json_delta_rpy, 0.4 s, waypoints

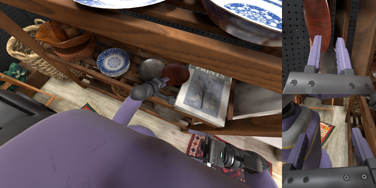R 199 -139 617, -13 99 -7, 98 14 16, 68. L 424 6 556, 78 -44 -44, -46 7 -89, 22. Camera 168 22 966, 34 15 -93, 40 -91 0

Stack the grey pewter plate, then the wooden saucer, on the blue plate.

{"right": {"position": {"x": -0.1, "y": 0.0, "z": 0.0}}, "left": {"position": {"x": 14.4, "y": -7.1, "z": 0.1}}}
